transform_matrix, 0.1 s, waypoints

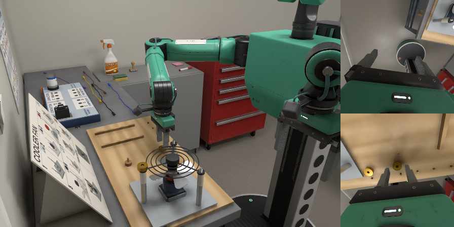R 533 -139 52, 0 0 -100, 0 -100 0, 44. L 436 356 264, 0 0 -100, 0 -100 0, 110. Base. Camera 903 650 605, -41 -80 -44, -89 45 1
right matrix: 1.000 0.001 0.000 0.533 0.001 -1.000 0.002 -0.139 0.000 -0.002 -1.000 0.052; gripper: 0.044
left matrix: 1.000 -0.001 -0.003 0.436 -0.001 -1.000 -0.003 0.356 -0.003 0.003 -1.000 0.264; gripper: 0.110
base: 0.000 0.000 0.000

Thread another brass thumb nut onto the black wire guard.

right matrix: 1.000 -0.013 0.001 0.533 -0.013 -1.000 -0.002 -0.139 0.001 0.002 -1.000 0.041
left matrix: 1.000 -0.001 -0.002 0.436 -0.001 -1.000 -0.002 0.357 -0.002 0.002 -1.000 0.264
base: 0.000 0.000 0.001
